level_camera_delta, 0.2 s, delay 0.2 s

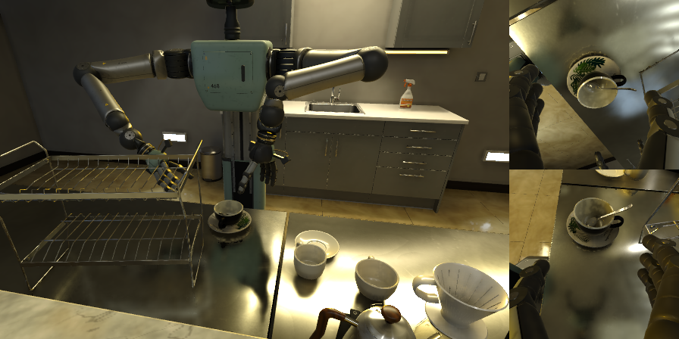R -259 445 901, 77 60 -23, -17 -16 -97, 111, tips 0 -65 145, 23 64 147, 0 64 147, -23 64 147. L 2 421 826, -21 98 -6, -60 -17 -78, 126, tips 0 73 145, 23 -72 147, 0 -71 147, -23 -72 147. Camera 1477, 0 41 91, 100 0 0

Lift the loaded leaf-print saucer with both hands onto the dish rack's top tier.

R500500500500500500501t500500500i500500500m500500500r500500500 L504509500525451510487t500494500i500508500m500506500r500508500
